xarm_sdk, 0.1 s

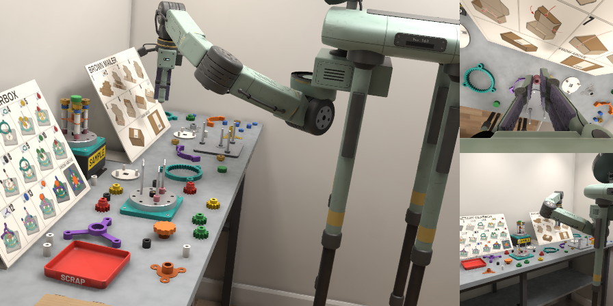R 675 -24 172, 5 -2 -100, 35 -94 4, 13. Base. Camera 124 1693 600, 18 -93 -31, -97 -22 10
arm.set_servo_cartesian([674.5, -23.6, 172.3, 177.9, -2.5, 20.3])
arm.set_gripper_position(90)
base.move(0.0, 0.0, 0.0)

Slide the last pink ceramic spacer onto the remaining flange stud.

arm.set_servo_cartesian([662.3, 31.0, 173.2, 179.6, -2.1, 22.3])
arm.set_gripper_position(60)
base.move(-0.1, 0.2, 0.0)
